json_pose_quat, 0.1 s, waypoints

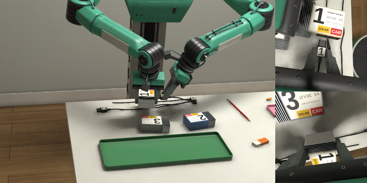R 689 -132 69, -26 2 -96, -10 -99 0, 60. L 655 -54 72, -5 -47 -88, -100 9 1, 21. Camera 2137 -403 865, -88 14 -46, 13 99 5
{"right": {"position": [0.689, -0.132, 0.069], "rotation": [0.005, -0.990, 0.052, 0.133], "gripper": 0.060}, "left": {"position": [0.655, -0.054, 0.072], "rotation": [0.182, 0.653, -0.717, 0.162], "gripper": 0.021}}

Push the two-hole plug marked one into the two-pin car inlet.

{"right": {"position": [0.690, -0.131, 0.070], "rotation": [0.005, -0.990, 0.051, 0.134], "gripper": 0.050}, "left": {"position": [0.643, -0.054, 0.072], "gripper": 0.001}}
